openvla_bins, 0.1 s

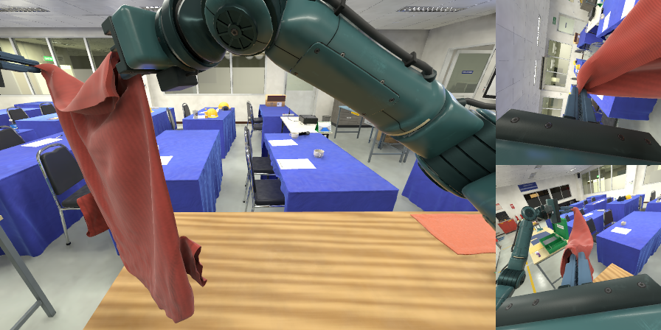R -169 -138 288, -81 -1 59, 56 -35 76, 3. L -513 -234 471, 14 -25 96, -3 97 25, 4. Base. Head 0 24. Camera 1455, 0 -91 -41

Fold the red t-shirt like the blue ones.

128 128 128 128 128 128 0 128 128 128 128 128 128 0 132 115 128 128 128
